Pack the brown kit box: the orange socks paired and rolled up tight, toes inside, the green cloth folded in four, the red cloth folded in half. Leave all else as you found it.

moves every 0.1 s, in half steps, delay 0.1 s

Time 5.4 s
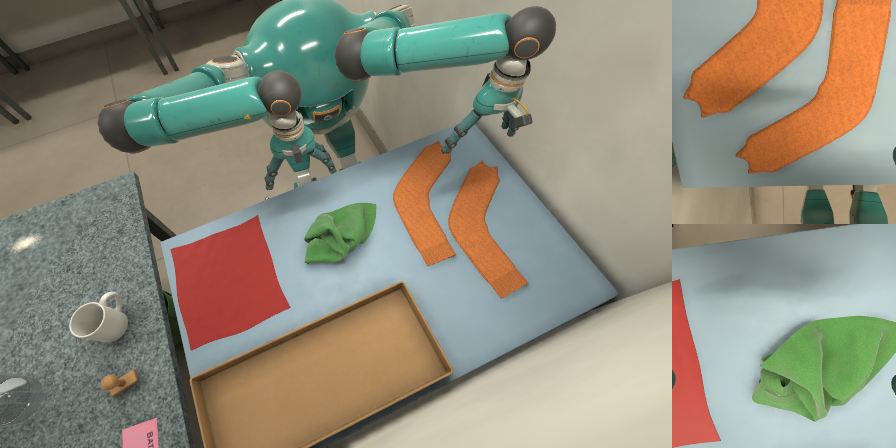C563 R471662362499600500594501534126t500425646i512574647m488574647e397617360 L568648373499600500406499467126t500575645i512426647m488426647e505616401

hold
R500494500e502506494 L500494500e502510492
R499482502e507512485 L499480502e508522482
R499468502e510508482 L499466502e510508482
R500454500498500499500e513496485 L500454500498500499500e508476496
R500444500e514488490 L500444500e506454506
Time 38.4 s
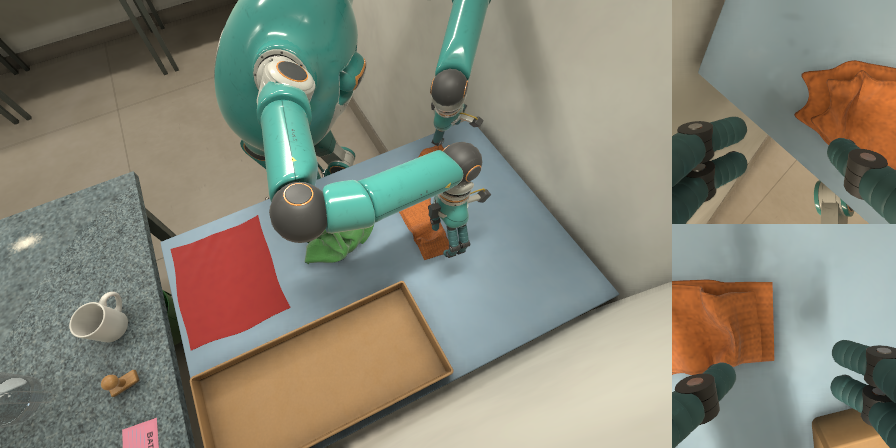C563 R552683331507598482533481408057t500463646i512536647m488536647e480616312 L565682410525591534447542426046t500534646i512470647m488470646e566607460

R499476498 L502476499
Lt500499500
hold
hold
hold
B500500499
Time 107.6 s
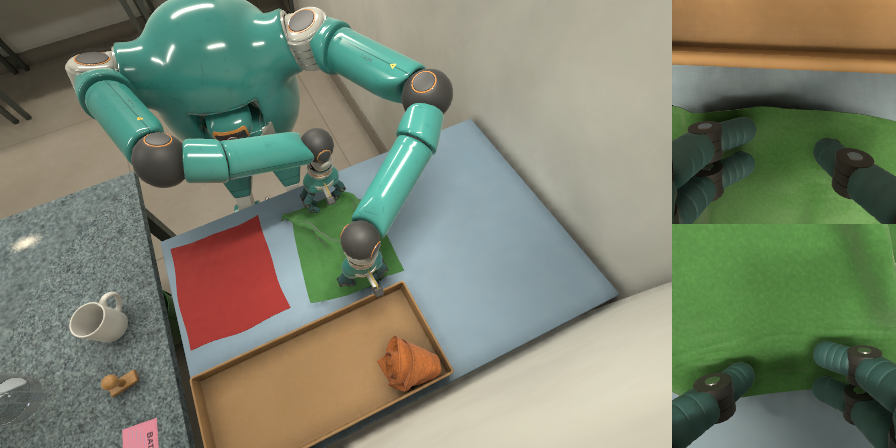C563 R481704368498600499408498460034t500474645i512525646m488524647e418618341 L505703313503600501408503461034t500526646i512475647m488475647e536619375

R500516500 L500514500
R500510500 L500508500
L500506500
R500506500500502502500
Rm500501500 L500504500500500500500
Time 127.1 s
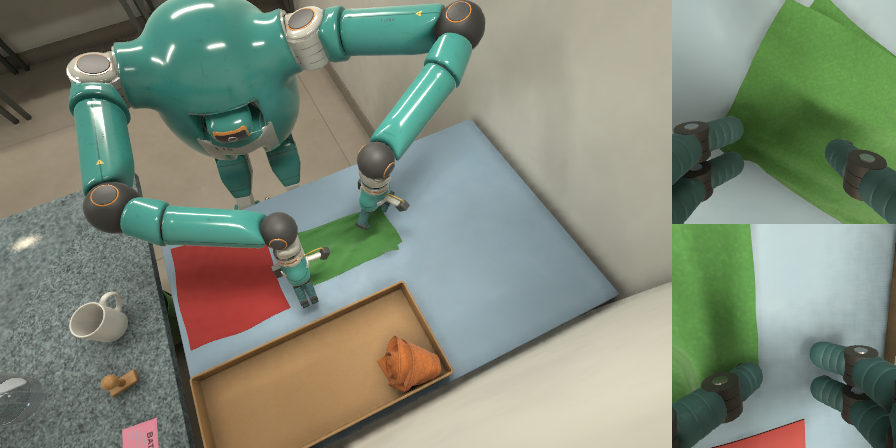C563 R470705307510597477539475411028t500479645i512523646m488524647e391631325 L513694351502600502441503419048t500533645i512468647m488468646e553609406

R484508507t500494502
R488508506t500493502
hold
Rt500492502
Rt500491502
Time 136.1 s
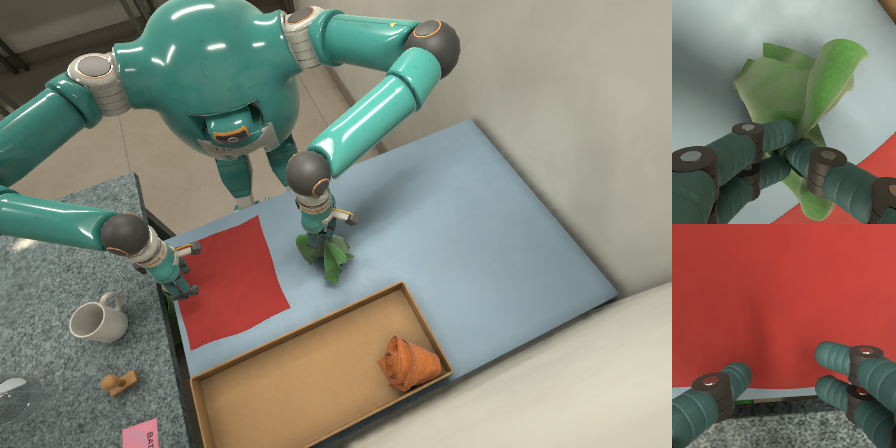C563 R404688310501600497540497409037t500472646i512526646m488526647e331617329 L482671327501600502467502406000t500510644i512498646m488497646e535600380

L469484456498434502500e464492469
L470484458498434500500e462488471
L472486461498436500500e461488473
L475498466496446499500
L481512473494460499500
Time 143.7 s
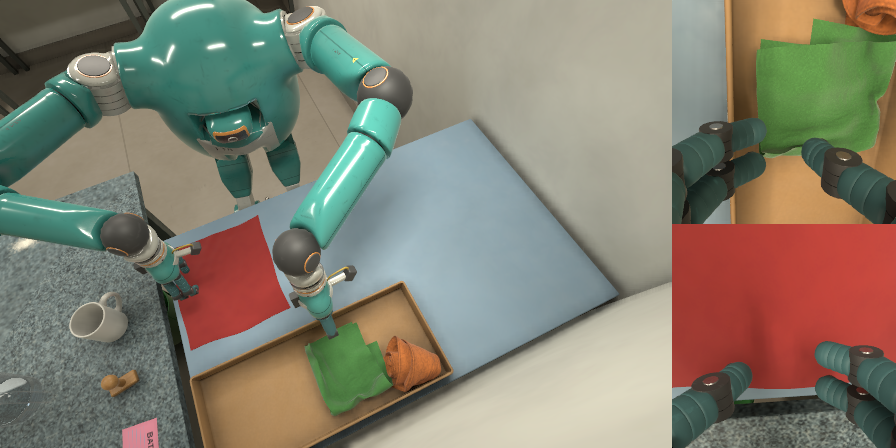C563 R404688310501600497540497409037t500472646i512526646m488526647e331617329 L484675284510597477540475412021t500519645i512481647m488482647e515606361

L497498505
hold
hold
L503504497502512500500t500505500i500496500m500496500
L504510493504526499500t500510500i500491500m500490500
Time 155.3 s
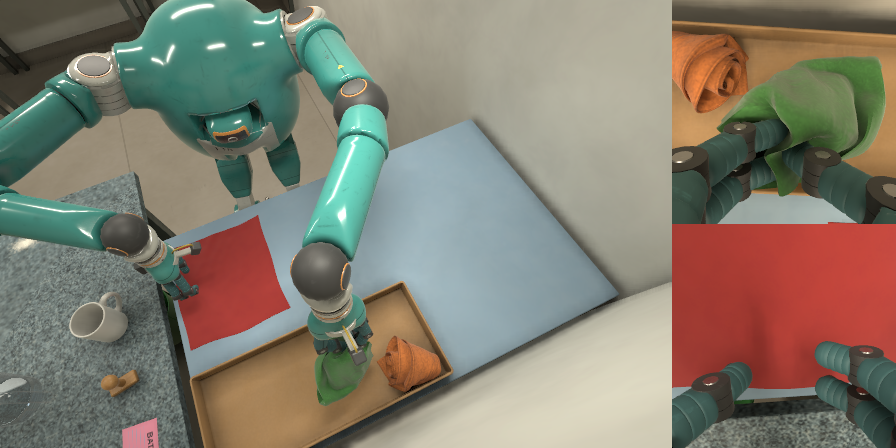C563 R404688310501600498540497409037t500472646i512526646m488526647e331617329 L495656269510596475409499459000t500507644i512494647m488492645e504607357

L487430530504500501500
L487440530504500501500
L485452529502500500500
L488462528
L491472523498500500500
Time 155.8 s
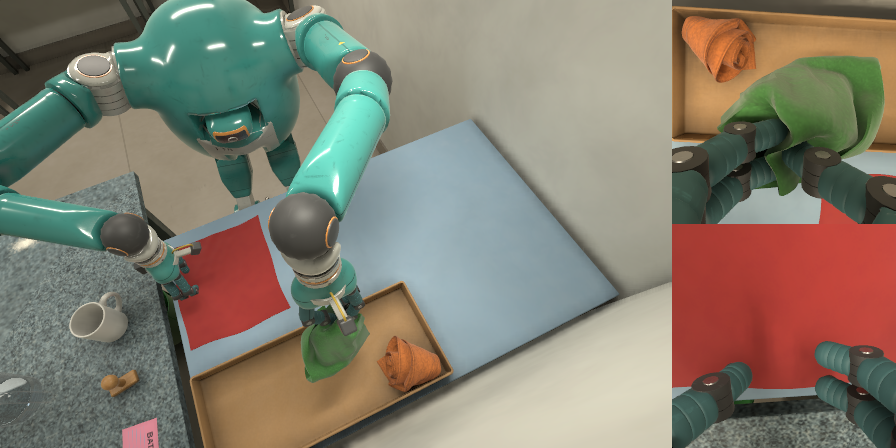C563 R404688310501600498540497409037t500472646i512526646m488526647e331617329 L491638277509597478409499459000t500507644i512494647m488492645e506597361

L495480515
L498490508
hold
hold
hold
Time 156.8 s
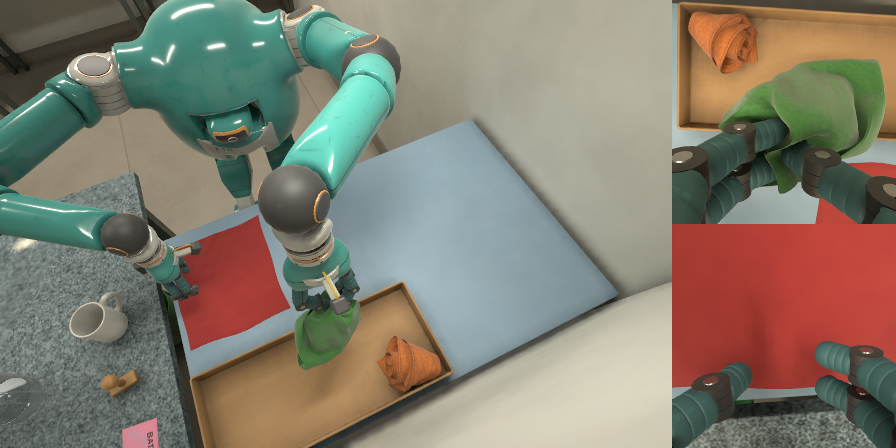C563 R404688310501600497540497409037t500472646i512526646m488526647e331617329 L489633281509597478409499459000t500507644i512494647m488492645e509594363

hold
hold
hold
hold
hold
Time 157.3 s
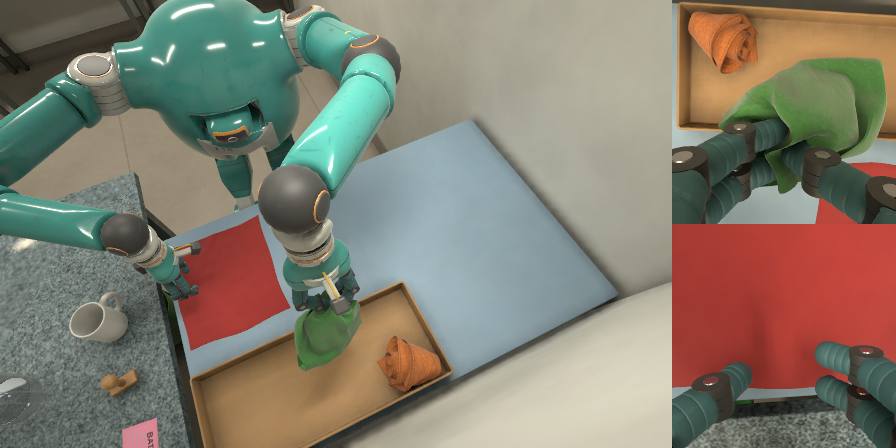C563 R404688310501600497540497409037t500472646i512526646m488526647e331617329 L489633281509597478409499459000t500507644i512494647m488492645e509594363

hold
hold
hold
hold
R515498495499504494500t500497500i500503500m500503500
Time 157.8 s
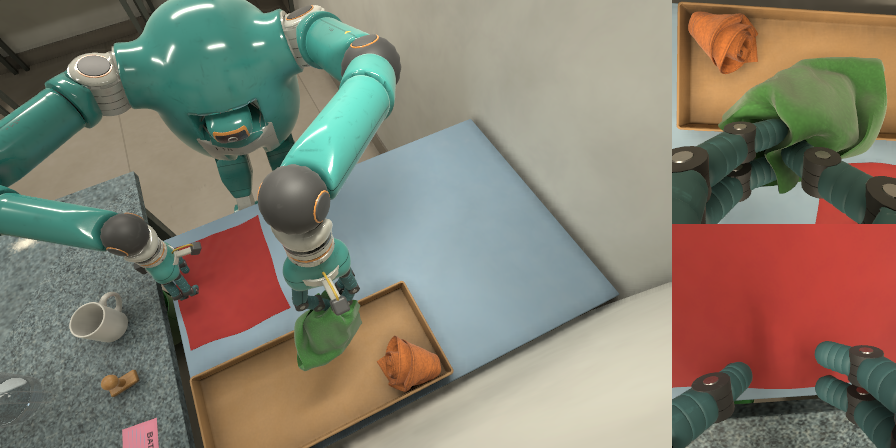C563 R404688310501600497540497409037t500472646i512526646m488526647e331617329 L489633281509597478409499459000t500507644i512494647m488492645e509594363

R533494491499508485500t500493500i500508500m500507500
R552490487501514476500m500507500
R570488481501520467500i500505500
R579488477500522463500
R581488477498522463500
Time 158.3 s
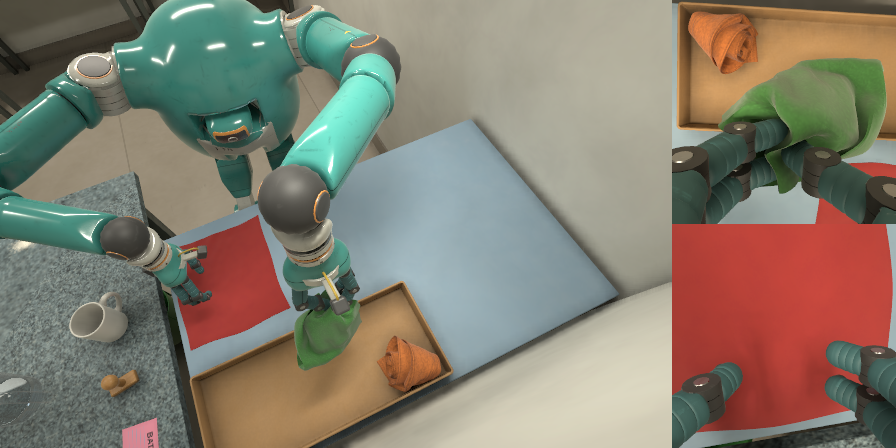C563 R415686307517598497530492405050t500466646i512533647m488533647e333619328 L489633281509597478409499459000t500507644i512494647m488492645e509594363

R581488479499522461500
R583486480499522461500
R583486480499522461500e518520492
R583488480499522461500e520520492
R581490479498522463500
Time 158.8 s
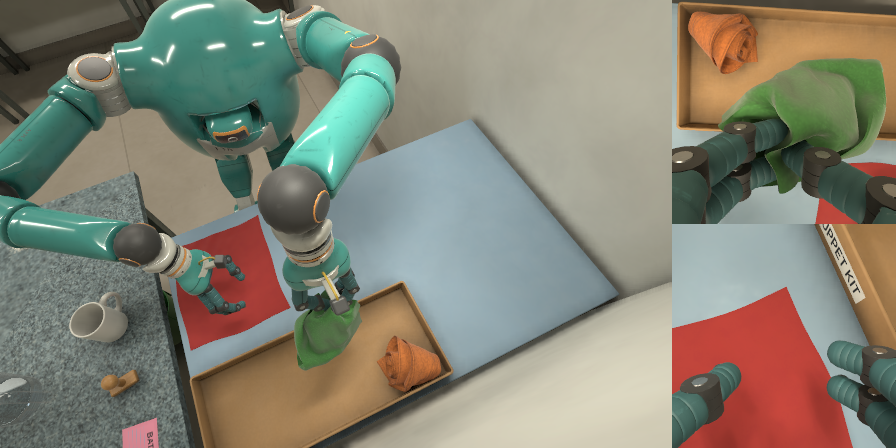C563 R439682301550586489505485401051t500465646i512534647m488534647e337625325 L489633281509597478409499459000t500507644i512494647m488492645e509594363

R581488477498522463500
R583490480501522461500
R583488480501522461500
R583490480498522463500
R583490480498522463500
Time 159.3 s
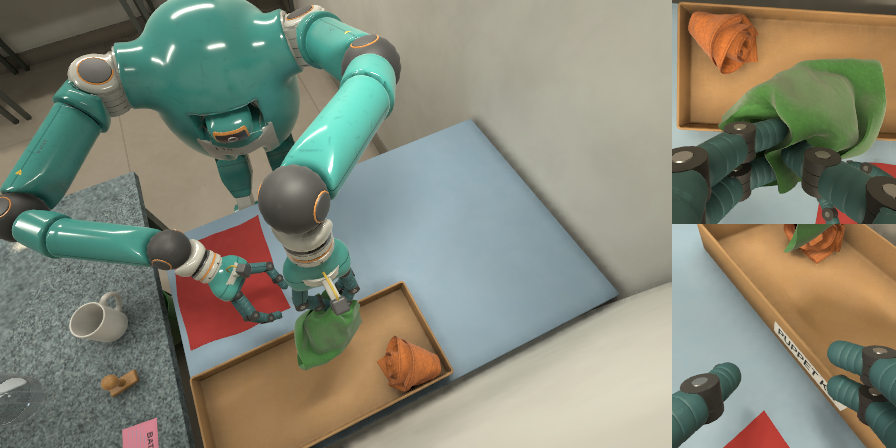C563 R462678295573564477479489403051t500465646i512534647m488534647e346635323 L489633281509597478409499459000t500507644i512494647m488492645e509594363

R582490482499522461500
R578490481498522463500
R561494485500518471500
R541496489500512482500
R520498494498506491500
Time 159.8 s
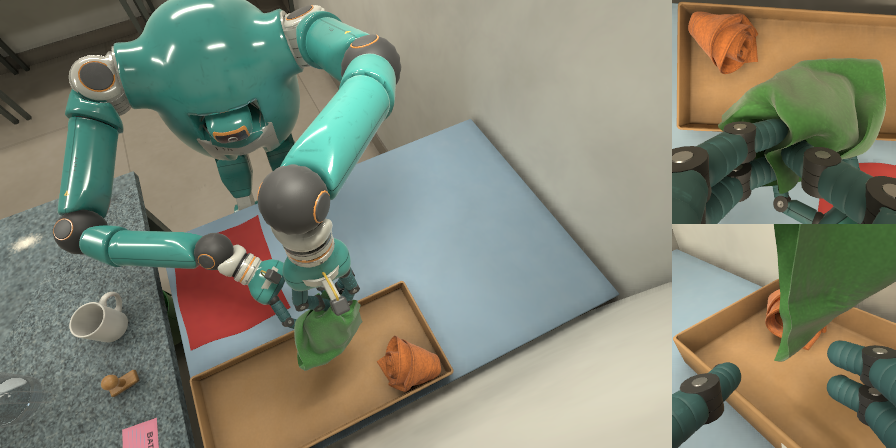C563 R483675290584538462459499409051t500465646i512534647m488534647e360656326 L490633281509597478409499459000t500507644i512494647m488492645e509594363

hold
hold
hold
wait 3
R498500498
hold
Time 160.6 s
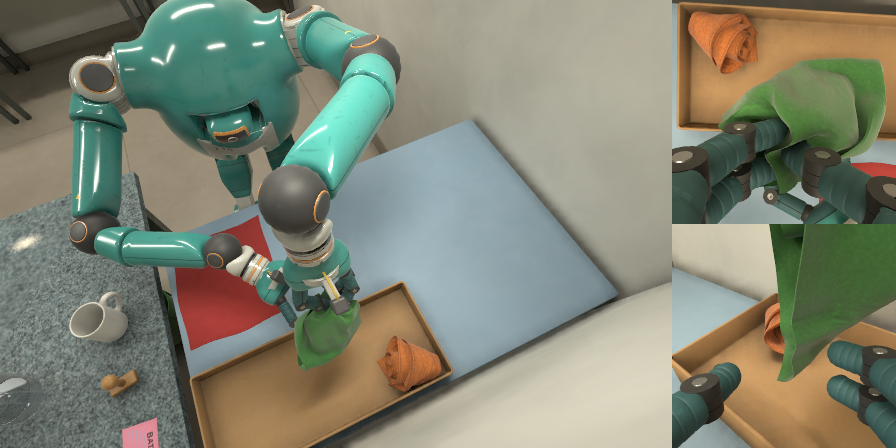C563 R486674289584534459456500410051t500465646i512534647m488534647e363660327 L489633281509597478409499459000t500507644i512494647m488492645e509594363

hold
hold
R505502497
R512504494
R518508492
R523510487
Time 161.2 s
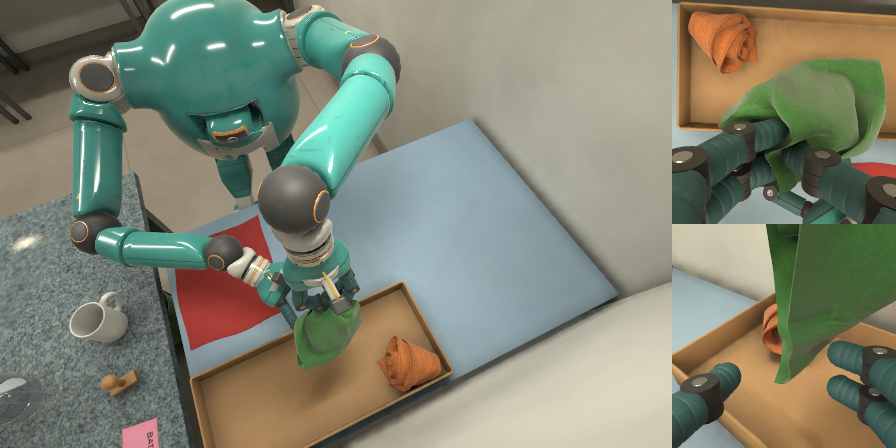C563 R486675288584534459456500410051t500465646i512534647m488534647e364659327 L489633281509597478409499459000t500507644i512494647m488492645e509594363

R526510485
R526510485
R519510488
R512506491
R507502497
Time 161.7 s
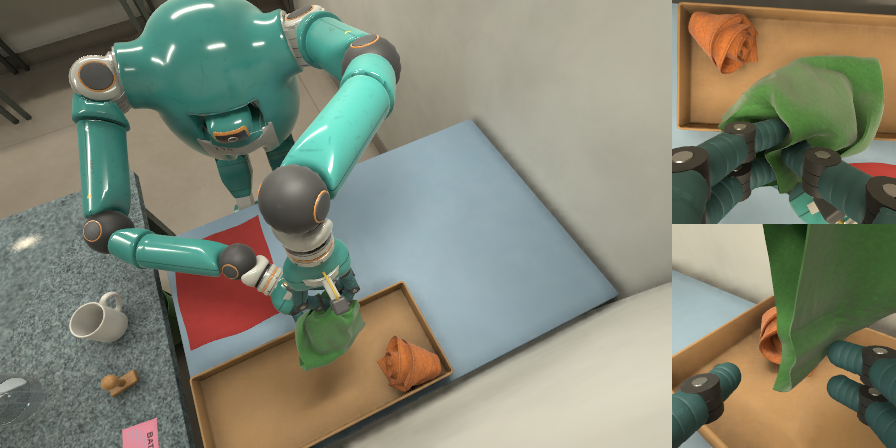C563 R493678284584535459456500410051t500465646i512534647m488534647e371659327 L490633281509597478409499459000t500507644i512494647m488492645e509594363

hold
hold
hold
Rt500505500i500495500m500495500
hold
Rt500506500i500495500m500495500
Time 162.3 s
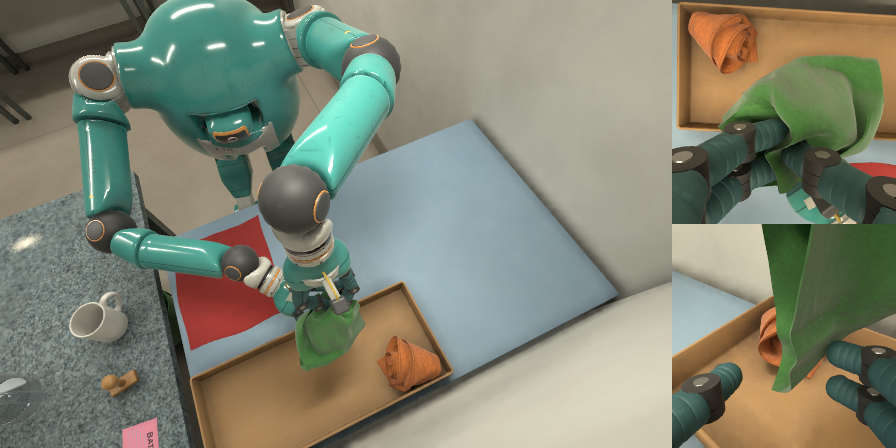C563 R494678284584534459456500410047t500467646i512532647m488532647e372659327 L489633281509597478409499459000t500507644i512494647m488492645e509594363

Rt500506500i500495500m500494500
Rt500506500i500495500m500494500
Rt500506500i500495500m500494500
Rt500506500i500495500m500494500
Rt500506500i500495500m500494500
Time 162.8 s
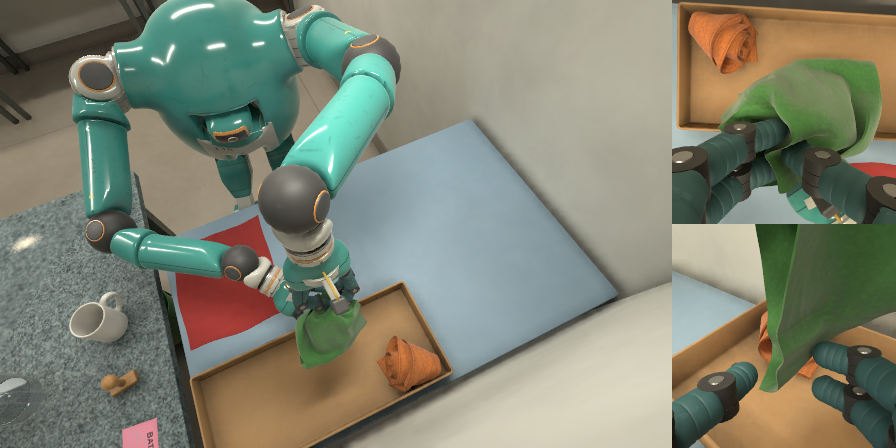C563 R494678284584534459456500410031t500476646i512524647m488524647e372659327 L489633281509597478409499459000t500507644i512494647m488492645e509594363

Rt500506500i500495500m500494500
Rt500506500i500495500m500494500
Rt500506500i500495500m500494500
Rt500506500i500495500m500494500
Rt500506500i500495500m500494500
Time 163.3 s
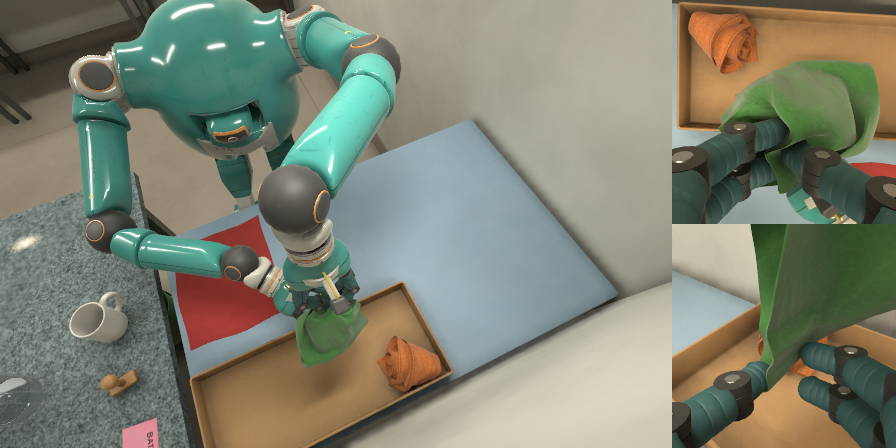C563 R494678284584534459456500410014t500485646i512517647m488515647e372659327 L489633281509597478409499459000t500507644i512494647m488492645e509594363

Rt500506500i500495500m500494500
Rt500506500i500495500m500494500
Rt500506500i500495500m500494500
Rt500506500i500495500m500494500
Rt500505500i500495500m500494500
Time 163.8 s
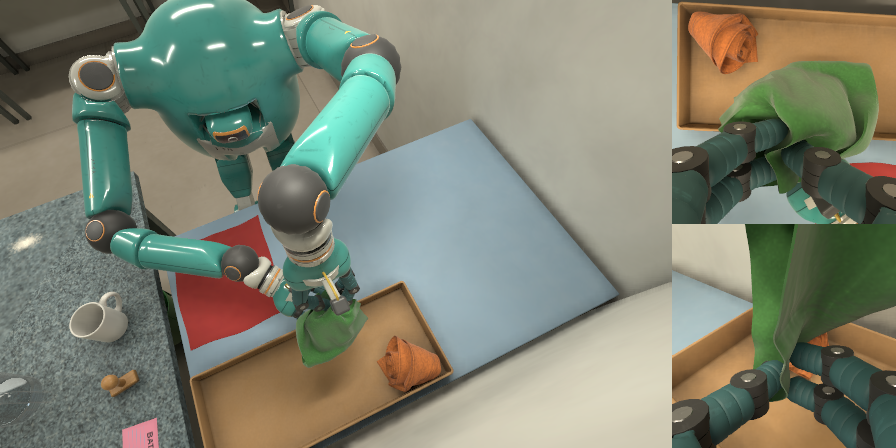C563 R494678284584534459456500410000t500494646i512510647m488507647e372659327 L489633281509597478409499459000t500507644i512494647m488492645e509594363

Ri500495500m500493499
Ri500494500
Ri500493499m500495498
Ri500493499
Rt500511495i500493497m500489496
Rt500518490i500488493m500484492
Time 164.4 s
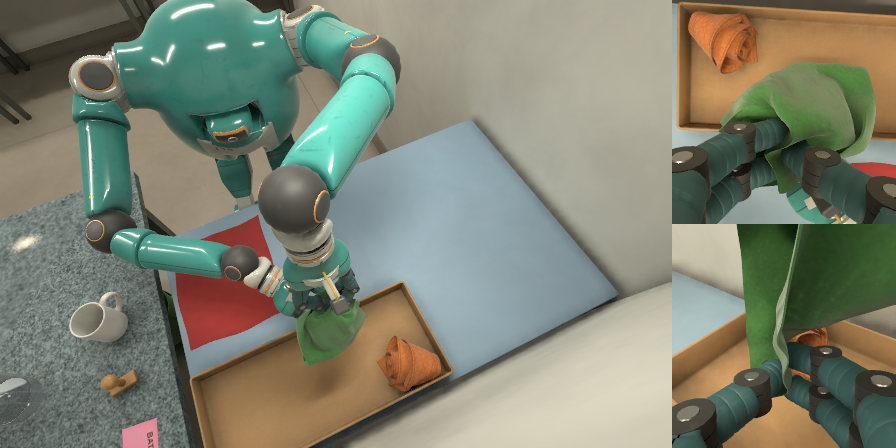C563 R494678284584534459456500410000t500494648i512506648m488506649e372659327 L489633281509597478409499459000t500507644i512494647m488492645e509594363

Rt500524486i500483490m500479489
Rm500480490
Ri500485492
hold
hold
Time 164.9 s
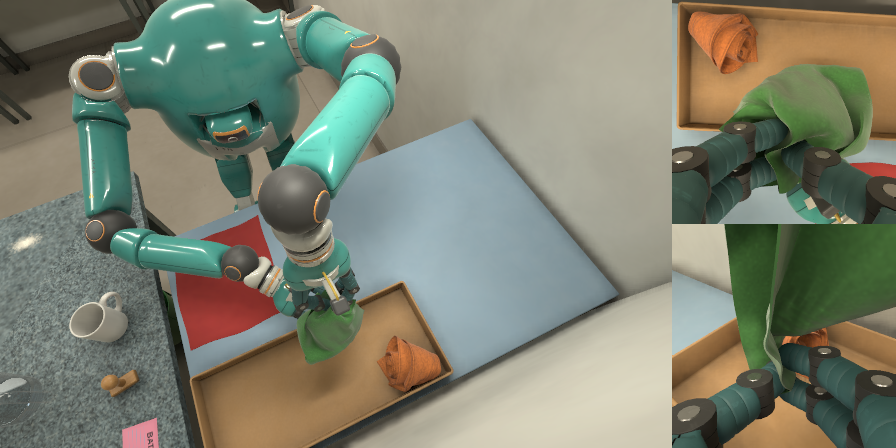C563 R494678284584534459456500410000t500496646i512504647m488503648e372659327 L489633281509597478409499459000t500507644i512494647m488492645e509594363

hold
hold
hold
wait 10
R494496499499498504500 L507500506500506498500
R486492497500496510500 L517502514501514496500
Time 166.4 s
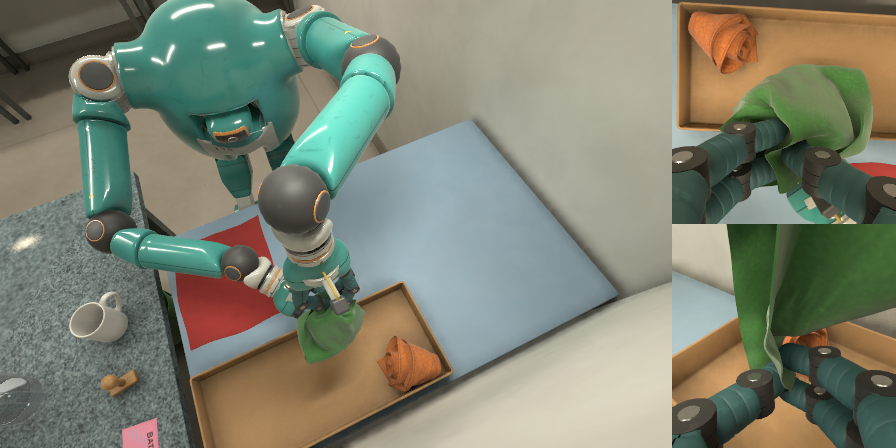C563 R494678284584535459457500410000t500496646i512504647m488503648e372659327 L490633281509597478408499460000t500507644i512494647m488492645e509594363

R478486497500492516500 L530502523501526494500
R472484498499490522500 L540504530502534492500
R470480497498488526500 L545504535500538492500e559494540
R469476499500486529500 L545504537502540492500
R473464500500486529500e496410489 L545504537502540492500
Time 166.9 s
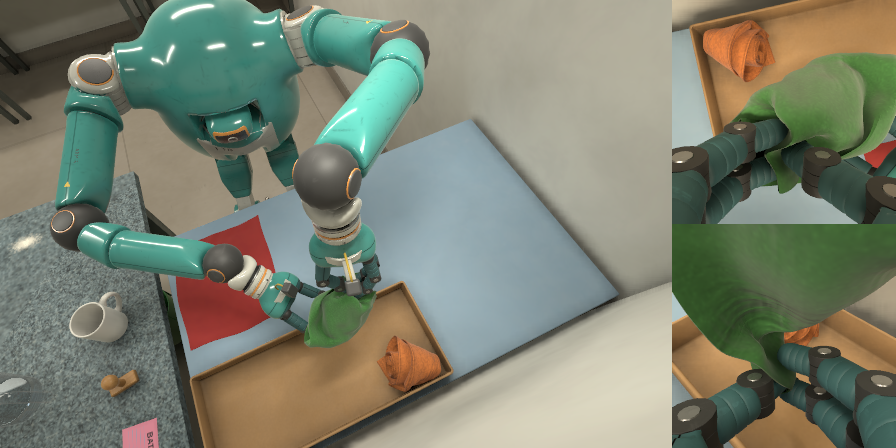C563 R487674283580550466466491407000t500497646i512504647m488503648e368644322 L499634289509597475401506487000t500507644i512494647m488492645e520593370

R479454503500488529500 L545506535502538492500
R484448507500488527500 L547504535502538490500
R488446509500488527500t500521488 L545504535502538490500
R493440511500488527500 L543504534502538492500
R503436515500486527500 L542504532502538492500
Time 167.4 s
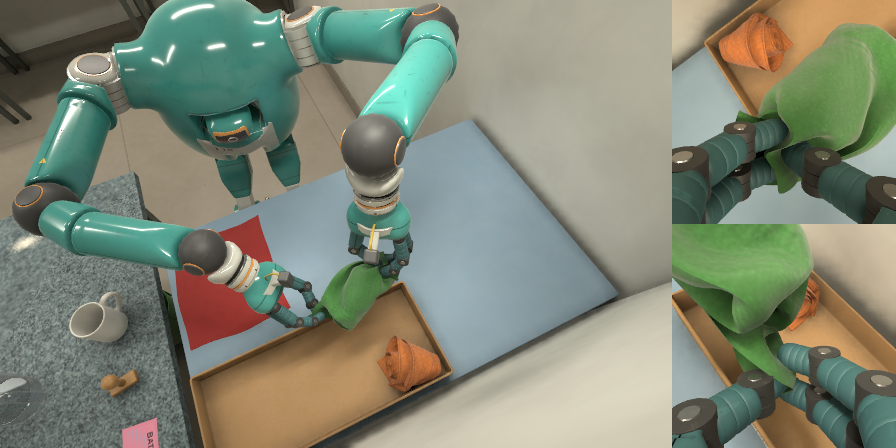C563 R481662285568569474480483403000t500497646i512504647m488503648e369624321 L512635298508596474404515524000t500507644i512494647m488492645e533595381

R511434517500488527500 L542504532502536492500
R516434520499490524500 L540506532502534492500
R520432521499490522500 L538504529502532492500
R518436519499490522500 L537502527502530492500
R513450513500492518500 L530502523501524494500
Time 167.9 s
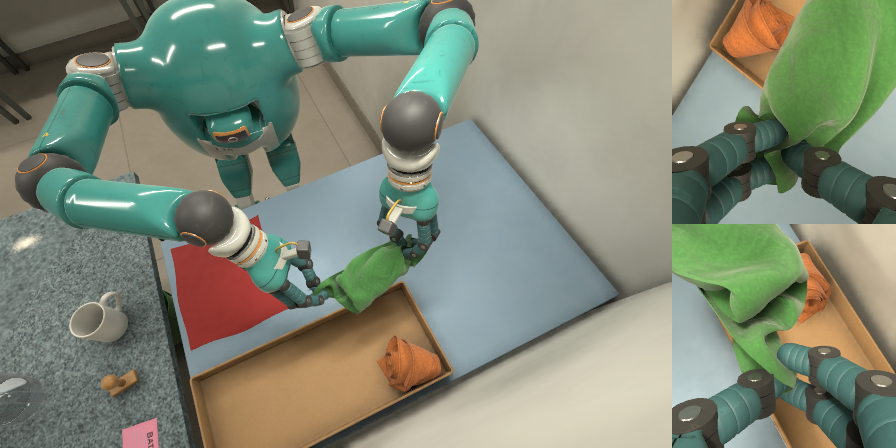C563 R485644290553583480495480402000t500497646i512504647m488503648e382609325 L523636307507596472418521554000t500507644i512494647m488492645e542597391

R510468510499494512500 L519504517501518496500
R505484505 L509502506
L502500500
hold
hold
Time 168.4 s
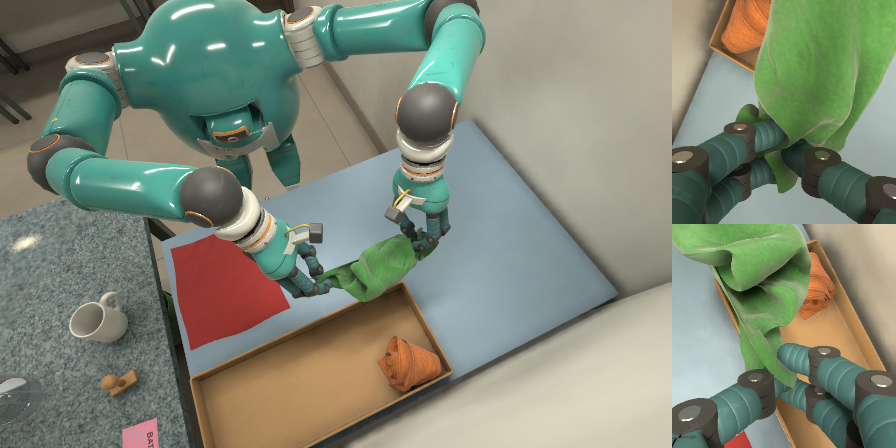C563 R486638292547586482501479402000t500497646i512504647m488503648e390603328 L526637309506596472425523562000t500507644i512494647m488492645e545598396

hold
hold
L502500500t500489494i500513494m500507497
L506500501t500492496i500510496m500505498
L509500504t500494498i500509497m500504499
L511500505t500495498i500508497m500502499
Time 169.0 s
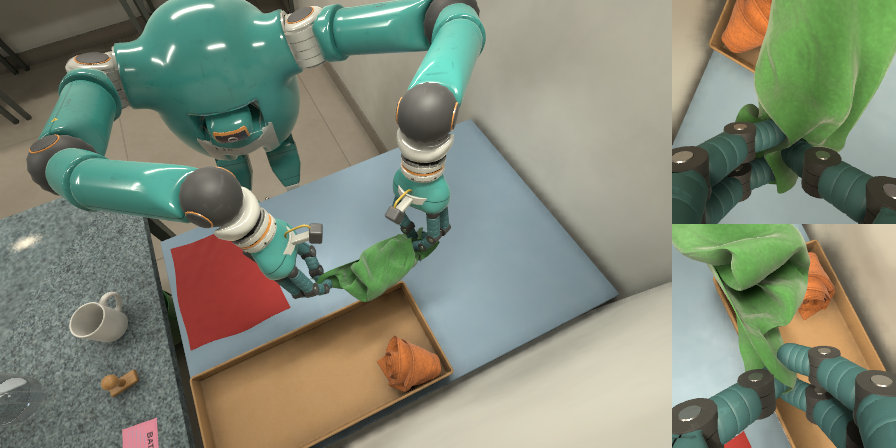C563 R486638292547586482500479402000t500497646i512504647m488503648e390603328 L527637309506596472425523562000t500507644i512494647m488492645e545598396

L511500505t500496498i500506497
L509500504t500496499m500502500
L509500506t500497499i500506498m500501500
L511500507i500505498
L511500505
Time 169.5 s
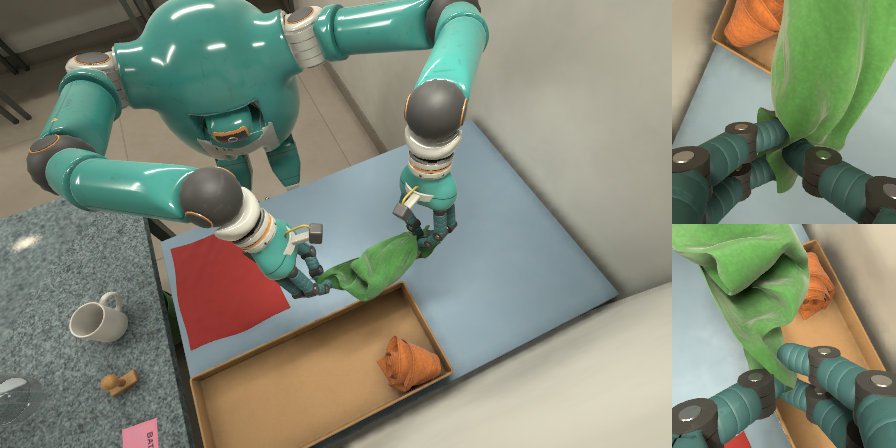C563 R486638292547586482500479402000t500497646i512504647m488503648e390603328 L530637311506596472425523562000t500508645i512494647m488492646e546598398

L509500504
L509500504e502496509
L511500505i500505498e502496509
L511500505e503498507
L511500505
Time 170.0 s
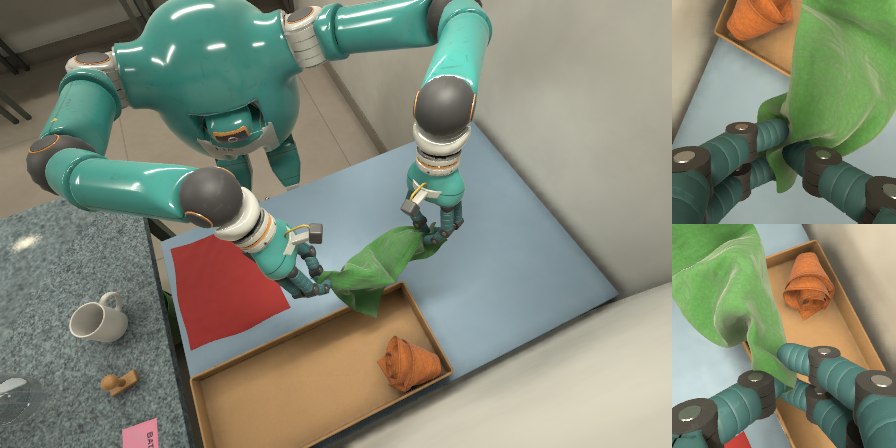C563 R486638292547586482500479402000t500497646i512504647m488503648e390603328 L533637312506596472425523562000t500508645i512494647m488492646e547598400

L509500504t500498499
hold
hold
hold
Lt500497499
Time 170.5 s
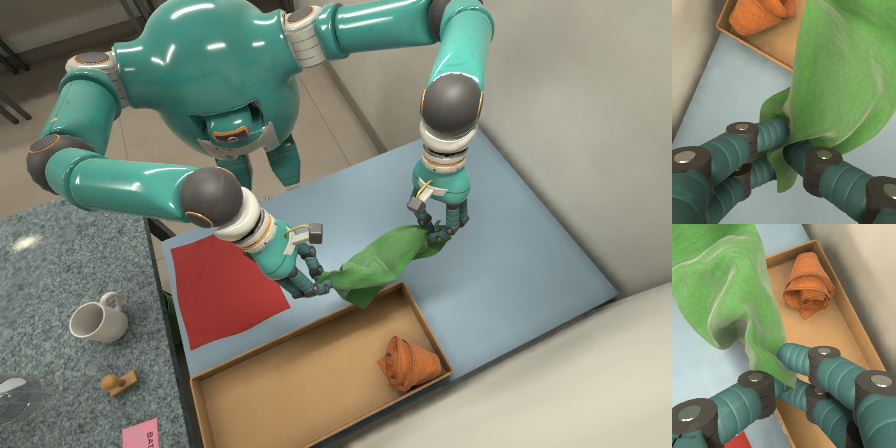C563 R486638292547586482500479402000t500497646i512504647m488503648e390603328 L534637313506596472425523562000t500508645i512495647m488492646e548598401

hold
hold
hold
hold
hold
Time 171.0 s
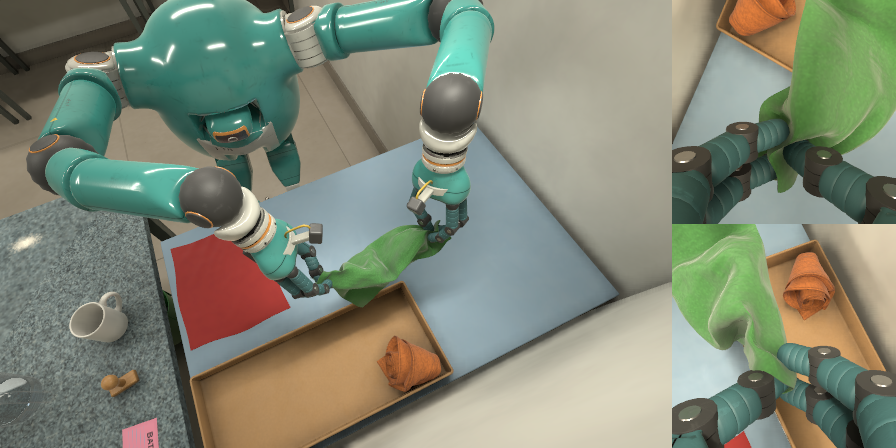C563 R486638292547586482500479402000t500497646i512504647m488503648e390603328 L534637313506596472425523562000t500508645i512495647m488492646e548598401

R505504487498500498500m500482491 L505504487496500501500t500496498i500506498m500502499
R512510474495500493500t500520489 L510510474492502500500t500491496i500510496m500506498
R519520459495498487500i500486493m500483491 L518520459486502497500t500485492i500514493m500510495
R523530452493498484500t500519489 L519530451484500498500
R516546465 L514546464488500499500i500514493
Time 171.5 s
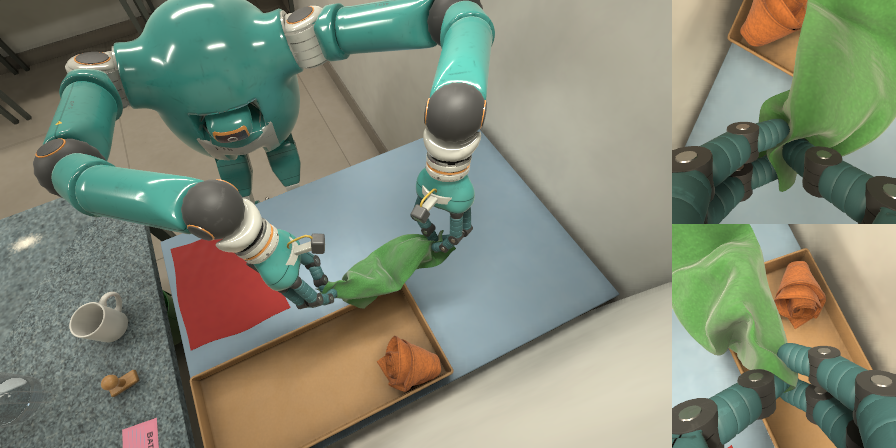C563 R489640286552583480500477403000t500497646i512504647m488503648e391606328 L536639307506594466426527561000t500508644i512495647m488493645e548600399

R507560487 L505560487496500499500m500509496
R495566515501500506500 L495566515506500501500
R483564539504500511500 L483564539512500503500
R475560558507500516500 L475560558516500502500e512504527
R470558569508500518500 L468558569518500502500
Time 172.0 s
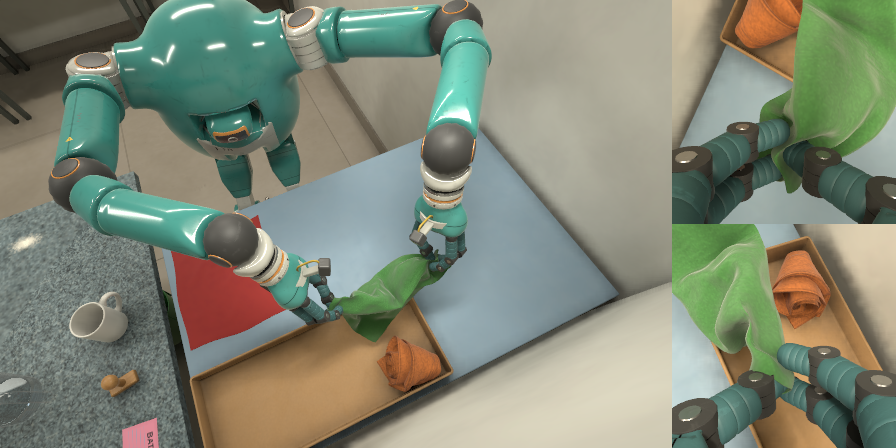C563 R489656286552583480500476403000t500497646i512504647m488503648e390614326 L537655307506594466426527561000t500508644i512495647m488494645e550605400

R469558573508500518500 L467556573520500504500
R469560573508500518500e484496496 L469558573520500502500
R469558573508500520500e492498498 L470558571520500502500
R470558571508500520500e498502500 L468558571521500505500
R470560571508500520500t500518490e506510499 L468560571521500505500
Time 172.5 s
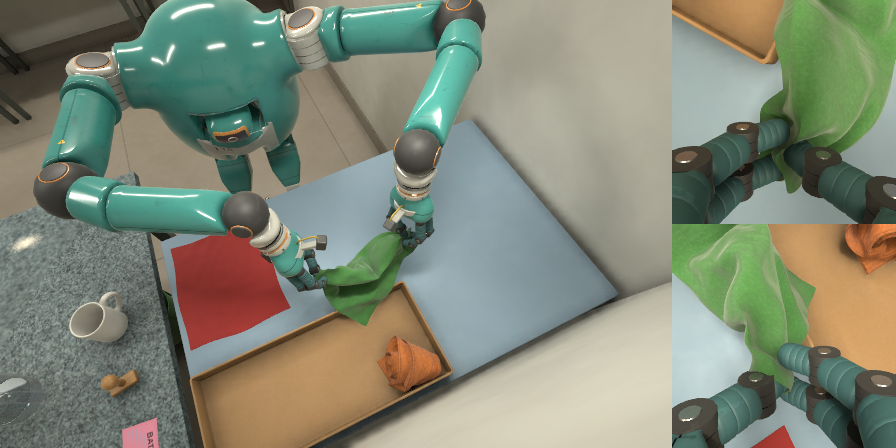C563 R481672306537592486504483402000t500497646i512505647m488503648e385615324 L528671326504598482425515565000t500508644i512495647m488494645e553607406

R472558570508500520500i500486493e510514500 L468558569522500503500
R470558569508500518500m500483492e510514500 L470556569520500502500
R470552569507500516500 L470554567518500504500
R472550571507500516500 L470550567514500503500
R472550570507500514500 L470548569514500503500
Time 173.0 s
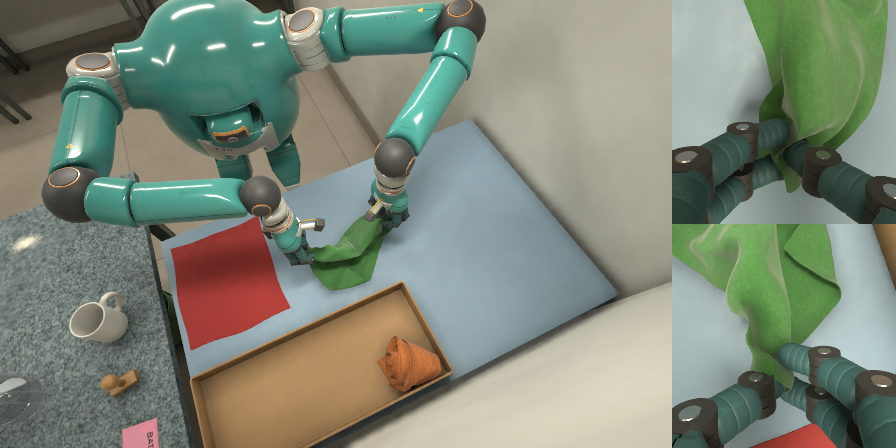C563 R472688325521597491506490401000t500497646i512505647m488503648e386618324 L519687346501600501425500566000t500508644i512495647m488494645e554610409

R473546566506500512500 L471544565512500503500
R474540560504500509500 L473540557510500500500e502504502
R478534552503500507500 L476534550508500502500
R480528543501500504500 L480526543506500501500
R487520532502500502500 L487520532
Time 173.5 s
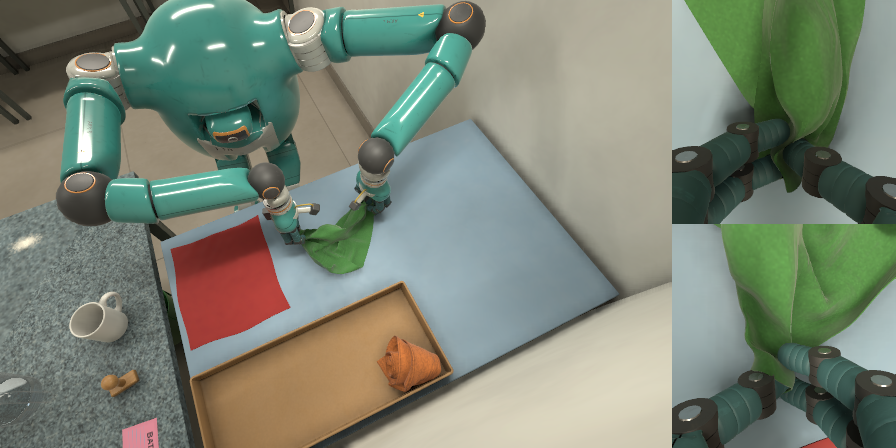C563 R464699343511599496506495400000t500497646i512505647m488503648e388622324 L511698363499599511425492566000t500508644i512495647m488494645e555612411

R491514521 L491514521
R495508511 L497508512
L499502504
hold
hold
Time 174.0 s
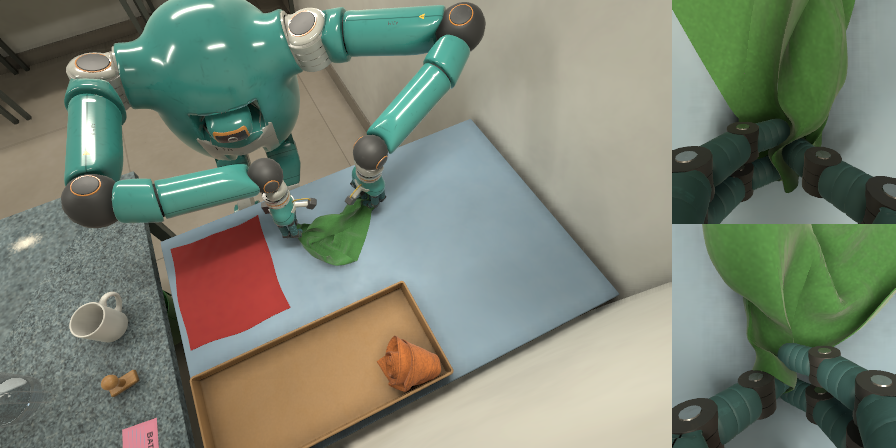C563 R462703348510599496506496400000t500497646i512505647m488503648e389623324 L509702369499599513425491566000t500508644i512495647m488494645e556613412

Lt500488494i500511494m500506497
Lt500500498i500499498m500497500
L502500500t500514501i500485500m500485502
Lt500519501i500480500m500482501
Lt500517502i500481501m500485501
Li500490500
Lt500503500
